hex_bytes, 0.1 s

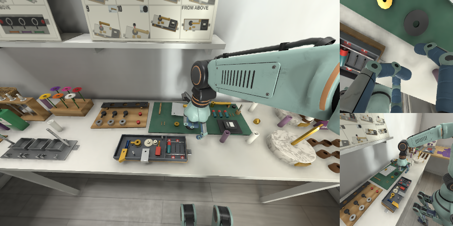R 97 396 297, -3 100 1, 100 3 -3, 53, tips 0 18 119, 37 21 147, -37 21 147. Base. Head 3 45. Camera 468, 0 71 70, 100 0 0

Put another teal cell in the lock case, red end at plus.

8B790081481181880F9FA800803811800800800800800800800800800800800
